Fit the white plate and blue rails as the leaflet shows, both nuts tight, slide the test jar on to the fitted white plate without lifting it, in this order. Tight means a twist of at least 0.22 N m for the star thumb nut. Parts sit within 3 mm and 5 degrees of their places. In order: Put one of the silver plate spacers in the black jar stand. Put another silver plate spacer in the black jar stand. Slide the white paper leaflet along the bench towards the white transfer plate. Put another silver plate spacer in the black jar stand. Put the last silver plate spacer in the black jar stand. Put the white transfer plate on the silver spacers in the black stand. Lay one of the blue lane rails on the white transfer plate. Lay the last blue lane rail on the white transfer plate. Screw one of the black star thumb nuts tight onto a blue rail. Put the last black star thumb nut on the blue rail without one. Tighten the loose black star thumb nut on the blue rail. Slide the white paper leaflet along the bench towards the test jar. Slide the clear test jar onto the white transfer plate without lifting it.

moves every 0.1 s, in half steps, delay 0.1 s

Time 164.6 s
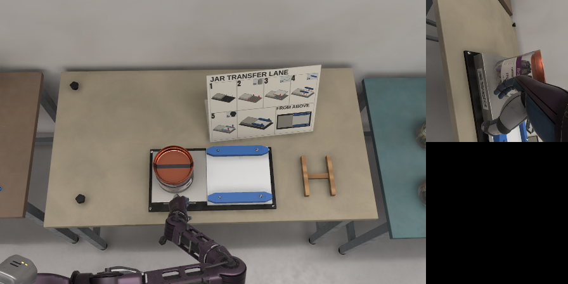C568 R481881345543589512452511587054t512506604i520572605m506572605r492534555l482533550e516802282

R382506498491478510500
R380506499491478510500e462568534
R381506503491480510500
R380506506489480511500
R383506509489478511500
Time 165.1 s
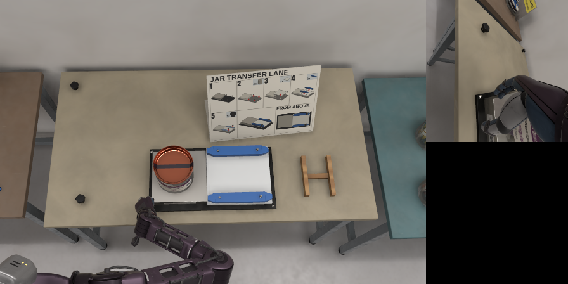C568 R451883344534593512436514576054t512506604i520572605m506572605r492534555l482533550e507820289

R382506511492478512500
R384506515492478512500
R382506517491478514500
R382504522491476514500
R383504526489476517500
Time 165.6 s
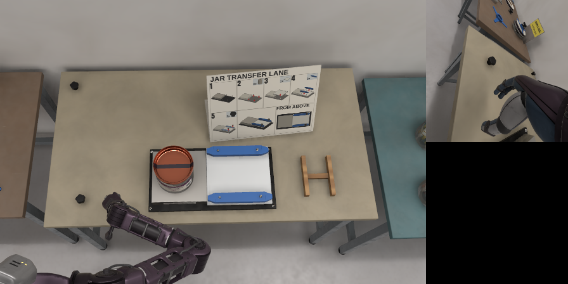C568 R422885347523597509422513561054t512506604i520572605m506572605r492534555l482533550e491835301

R388504532489474517500
R396506536489474517500
R407504536492476518500
R421502535493480516500
R442502529494484513500
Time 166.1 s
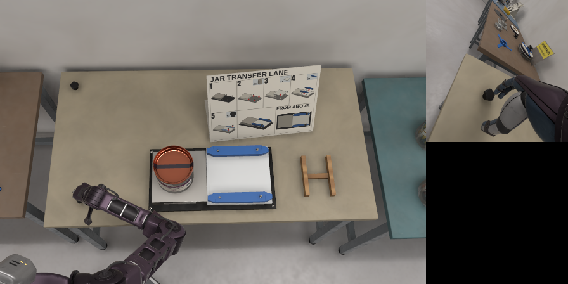C568 R395886355508600503409506541054t512506604i520572605m506572605r492534555l482533550e472840315

R461502521495488510500
R480500510498494507500
R493498503
hold
hold
